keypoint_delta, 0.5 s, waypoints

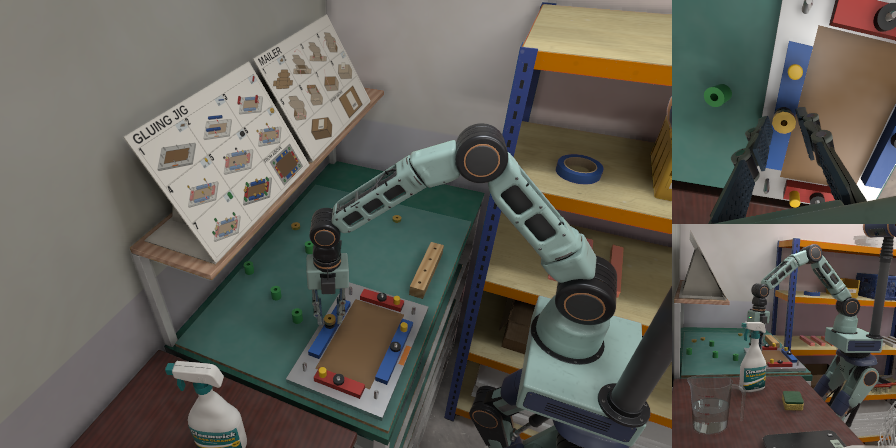R -40 928 818, -1 100 1, 100 1 4, 35. Base. Camera 1010, -2 62 79, 100 3 0

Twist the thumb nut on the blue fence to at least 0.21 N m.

R500500501529501458472500539 B500500500
